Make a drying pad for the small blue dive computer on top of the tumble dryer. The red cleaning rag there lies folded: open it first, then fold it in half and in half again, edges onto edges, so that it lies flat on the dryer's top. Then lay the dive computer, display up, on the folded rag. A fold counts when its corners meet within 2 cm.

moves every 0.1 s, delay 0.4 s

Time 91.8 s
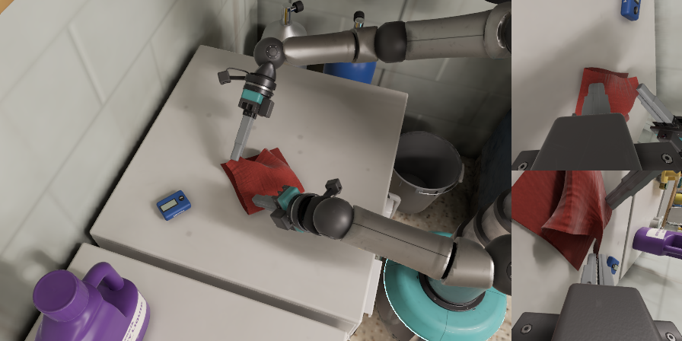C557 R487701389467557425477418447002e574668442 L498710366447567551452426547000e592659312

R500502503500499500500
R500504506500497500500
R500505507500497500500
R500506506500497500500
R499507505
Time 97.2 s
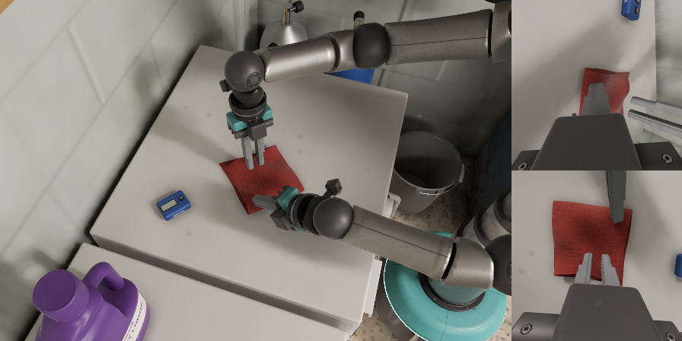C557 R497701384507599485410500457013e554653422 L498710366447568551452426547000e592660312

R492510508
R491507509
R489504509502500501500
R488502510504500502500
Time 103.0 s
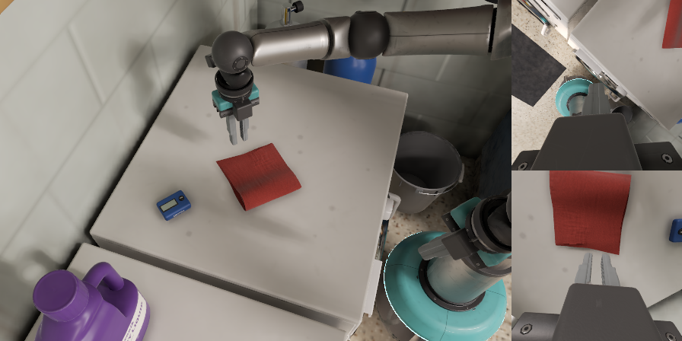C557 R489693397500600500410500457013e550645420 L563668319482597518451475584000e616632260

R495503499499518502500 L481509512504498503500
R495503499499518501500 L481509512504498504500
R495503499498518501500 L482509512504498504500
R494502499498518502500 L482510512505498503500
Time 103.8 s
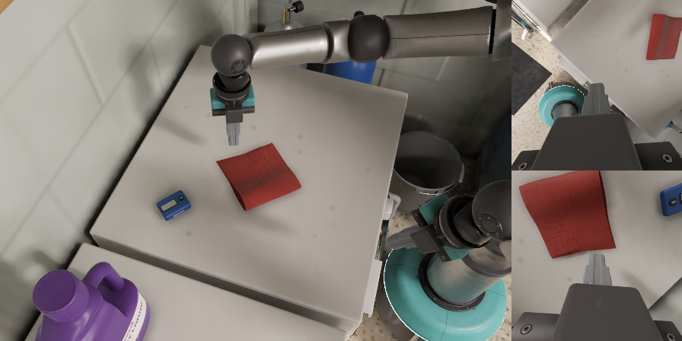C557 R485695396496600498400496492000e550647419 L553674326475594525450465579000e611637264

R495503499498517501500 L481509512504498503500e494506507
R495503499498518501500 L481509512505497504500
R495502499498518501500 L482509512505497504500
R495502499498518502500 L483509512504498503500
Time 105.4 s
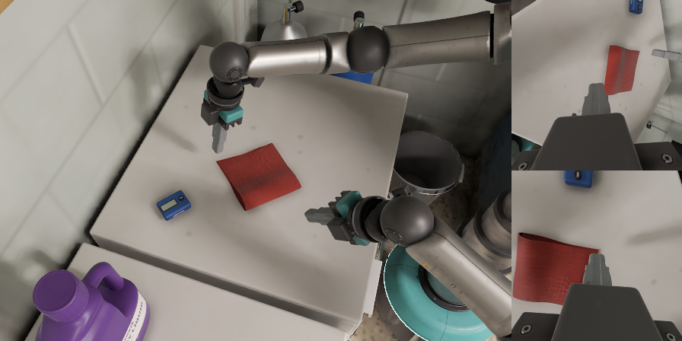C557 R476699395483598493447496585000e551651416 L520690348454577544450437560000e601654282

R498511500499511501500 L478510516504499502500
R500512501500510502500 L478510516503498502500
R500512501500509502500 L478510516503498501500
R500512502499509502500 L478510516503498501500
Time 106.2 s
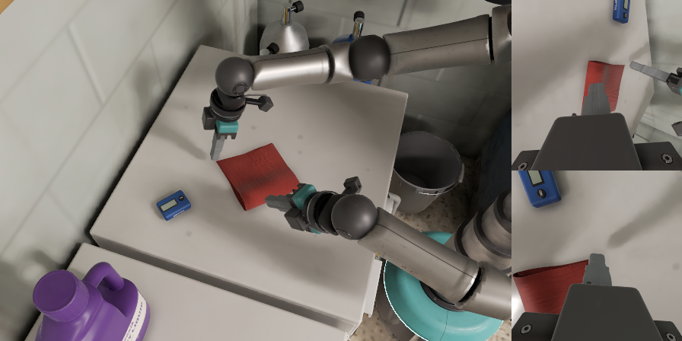C557 R474706396476597496482499598000e553656416 L503699360449570550452428550000e594657300

hold
hold
R499501500500493500500 L500501501
R499502499500486500500 L499502502
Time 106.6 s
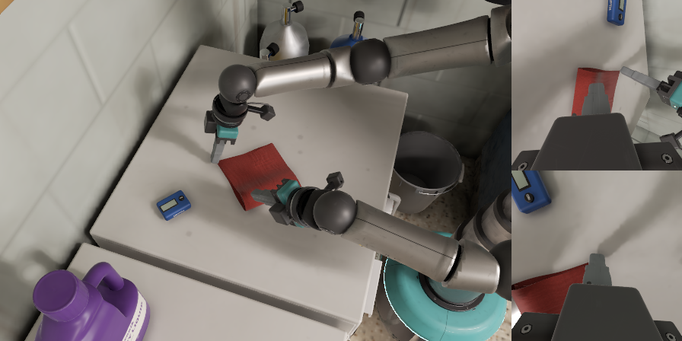C557 R474709396474597498490500600000e554658416 L497701364447568551452426548000e591657308

R499503500500486500500 L499503502
R499504499499490500500 L499503502
R499504499500495500500 L499504501
R500504499 L499504502
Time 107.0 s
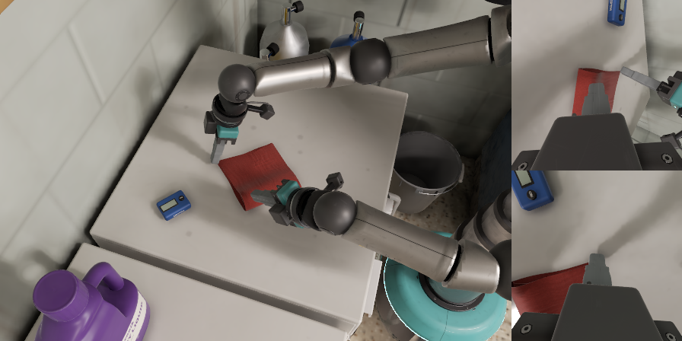C557 R474710396475597495481500598000e554658416 L497702365447568551452426548000e591657309

R500504500 L499505504
L498507505
R500504500500500500500 L497508506
L496508506
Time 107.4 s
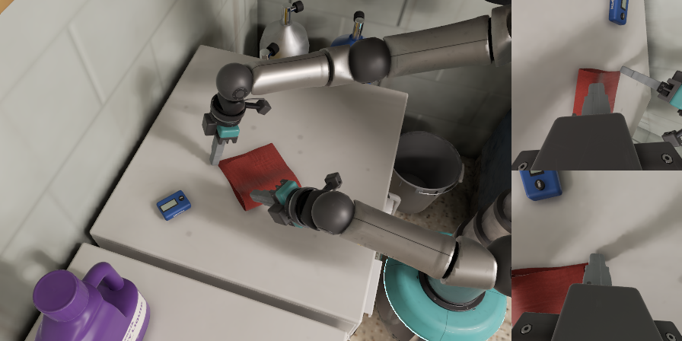C557 R474711395475597493471500596000e554657416 L497703366447568551452426548000e591657311

L496505507
L495504508
L495502508
L495501508
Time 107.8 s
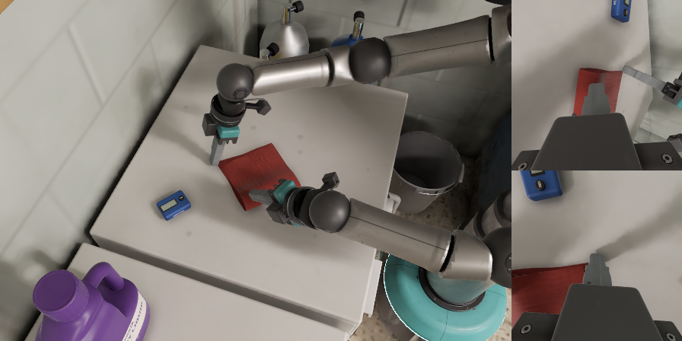C557 R474711395475597493471500596000e554658416 L496706368447568551452426548000e591657315

L497500505
hold
hold
hold
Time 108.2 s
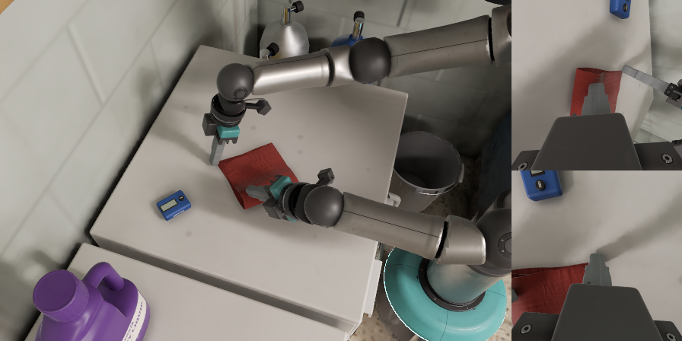C557 R474711395475596493471500596000e554658416 L494707371447568551452426548000e590655320

hold
hold
L499501500
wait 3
L498501503501499501500
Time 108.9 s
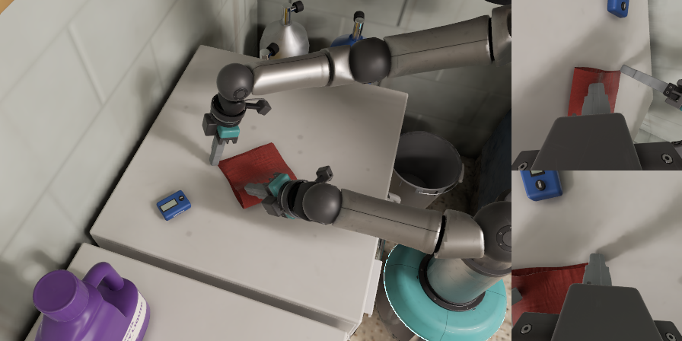C557 R473711395475596493471500596000e554658416 L494707372447568551452426548000e589654322

L497501506503499503500
L496501507504498503500
L496501506503498503500
L498501505502499502500
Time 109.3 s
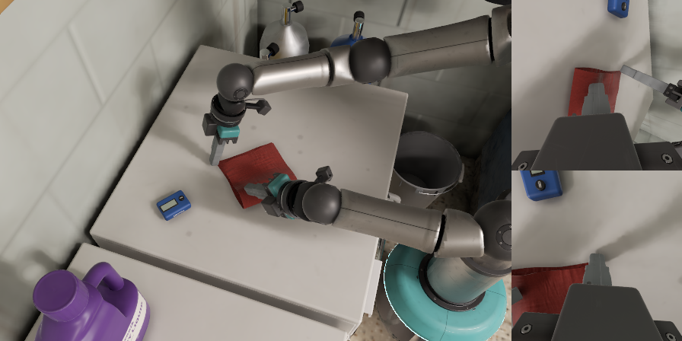C557 R473711395475596493471500596000e554658416 L494707372447567551452426547000e589654323

L499501502
hold
hold
hold
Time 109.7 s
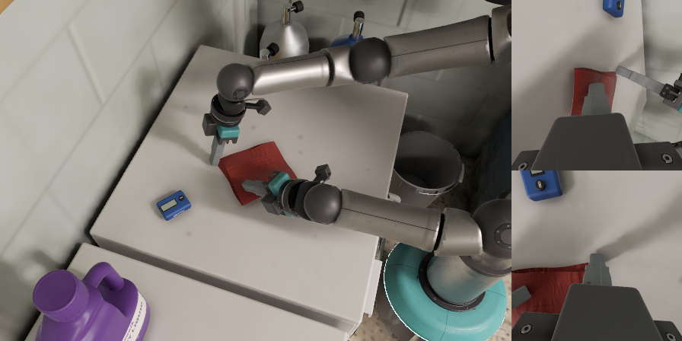C557 R473711395475596493471500596000e554658416 L493708375443562553454422543000e590656324

hold
L498498499
L497495498500499501500
L499491498
L502490496500500499500
L506487492499502498500e500498477
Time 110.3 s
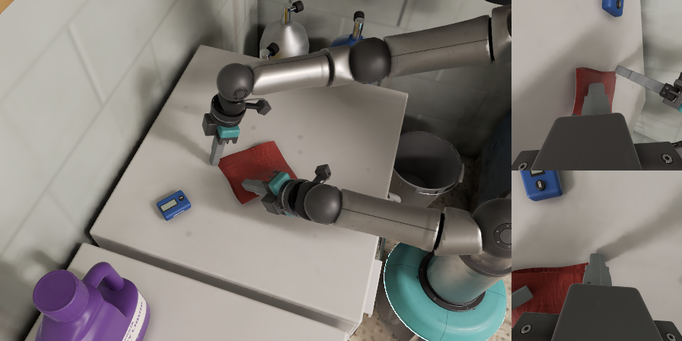C557 R473711395475596493471500596000e554658416 L492708375443562553454422542000e590656325

L510485489498502498500
L513484485497502497500
L514484484496502496500
L509490489
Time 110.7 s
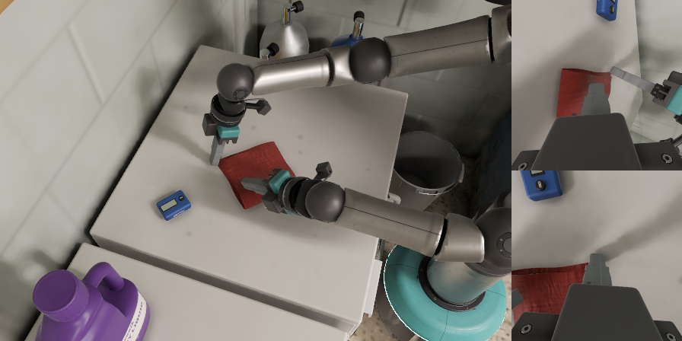C557 R473711395475596493471500596000e554658416 L492703373443562553454422542000e590656321

hold
hold
hold
R501500501500500500540 L510494491498501499500
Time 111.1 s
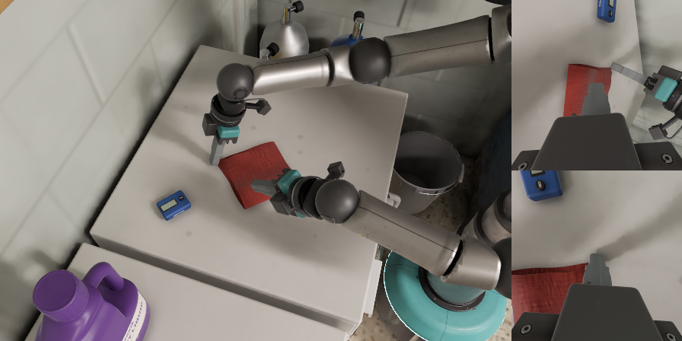C557 R473711395475596493471500596000e554658416 L498696367447567551452426548000e591655307

R501496501500500500540 L521488482495502498500
R500493500500500500540 L526485477494502497500
R500490499500500500540 L527486479494503497500
R500490500500500500540 L526486479494503498500
R500490500500500500540 L527486478494503497500e509489472
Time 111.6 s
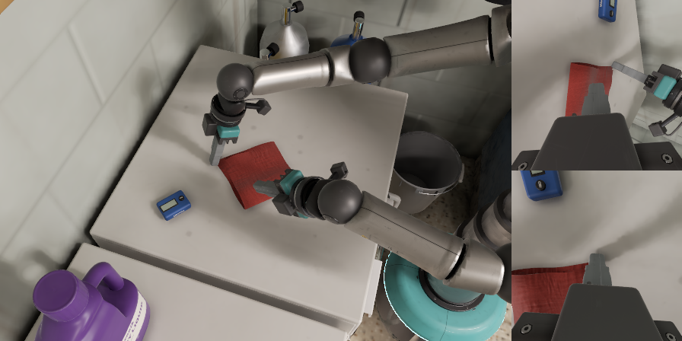C557 R474711395475596492471500596000e554658416 L500696366448568551452427549000e591655305

R500490499500499500540 L529485478493503496500e509485473
R501490498500498500536 L531485478493503496500
R502489497500497500500 L534483477492503495500
R502488495500495501500 L537483475491504494500
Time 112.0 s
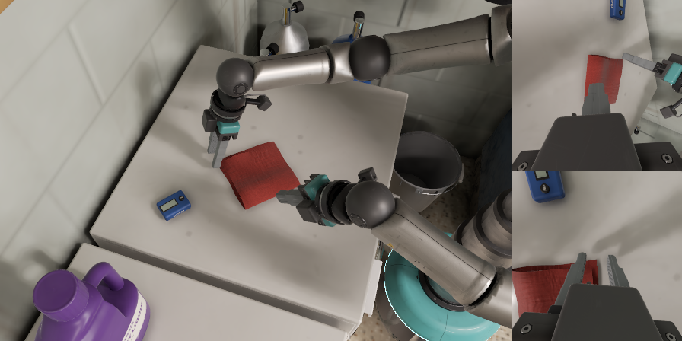C557 R474708395475597493471500596035e554657417 L511690356451574546451433556000e595653291

R502489494499494501500 L538482475491505494500
R502489494499494501500 L538482475491505494500
R502489494500494501500 L538482475492504494500
R502489494500494501500 L539482475492504493500
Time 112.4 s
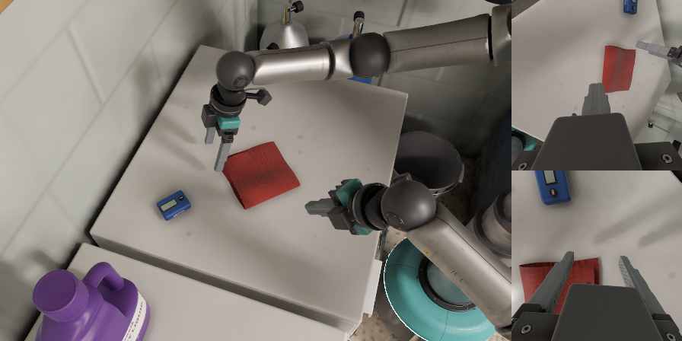C557 R474702394475596492468500595076e553655418 L526682345458583538450444566000e601645277

R502489494499494501500 L539482475491505493500e514480483
R502490494499495501500 L536483477492505493500e513479485
R501493496500497501500 L523489486495503496500
L508496495498501498500
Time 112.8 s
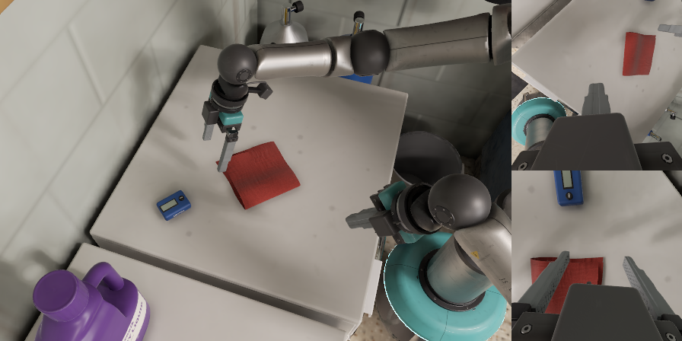C557 R475698392475596489460500592080e553655418 L540675335466589531450455575000e605640270

L500499500
hold
R499500498499500501500
R490499489496499506500
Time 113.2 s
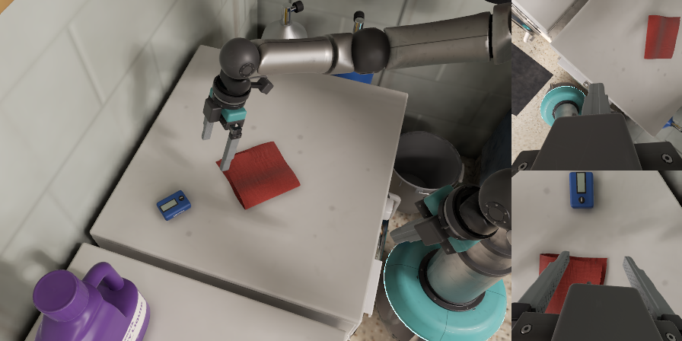C557 R476694390474596487454500589080e553654419 L554668326475594523452468581000e611633264

R480499479494497511500e500502497
R476499474492497513500
R476500474492497514500
R478505476492497514500
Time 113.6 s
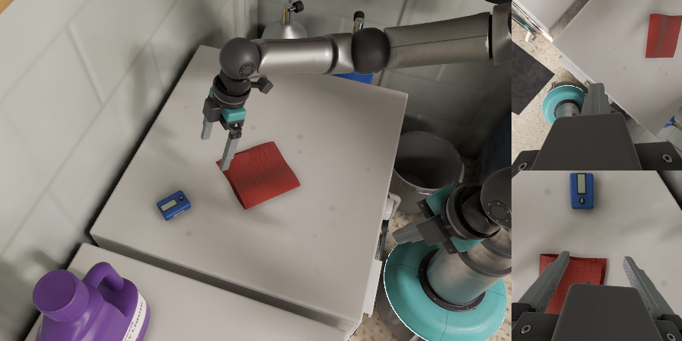C557 R475694389473595486454500589080e553654419 L554668326476594522452468581000e610633264

R479509478491497514500
R480513480491497513500
R482515483492497513500
R489510489495498508500
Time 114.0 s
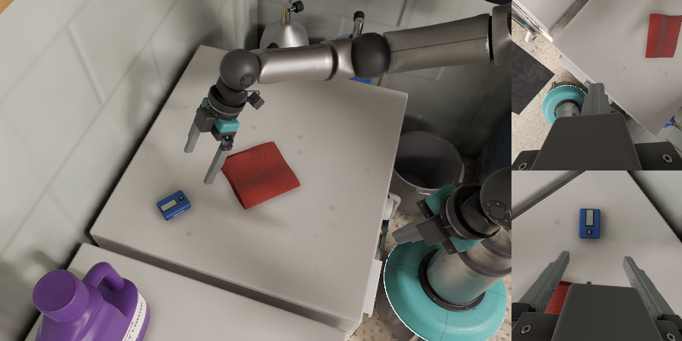C557 R465694378456586474449500586080e553657416 L554668326476594522452468581000e610633264

hold
R500499500500500501500
hold
hold
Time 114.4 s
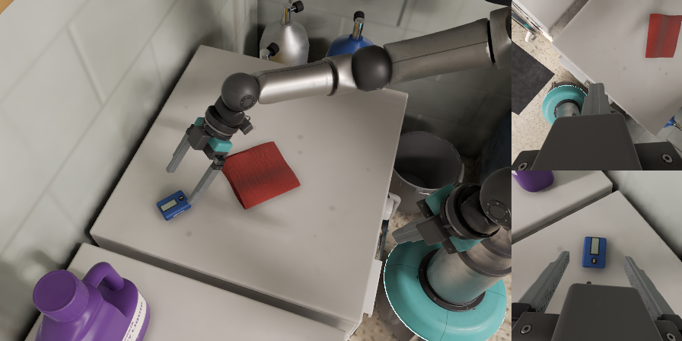C557 R457699371444574463445500584080e555661413 L554668326476594522452468581000e610633264

R494508495
R489515491
R489519490
R492518493
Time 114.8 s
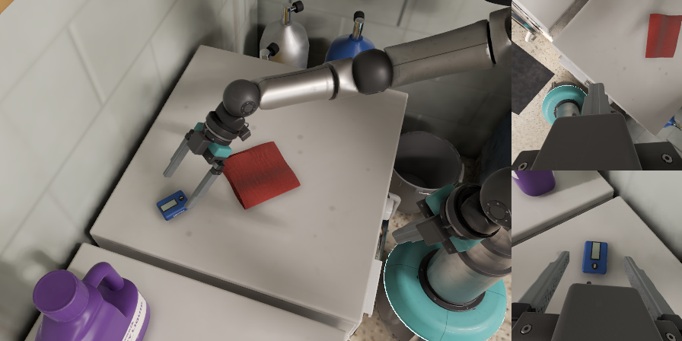C557 R457700370442572462445500583080e555662413 L554668326476594522452468581000e610633264

R496517496
R499514499
R500509500
hold
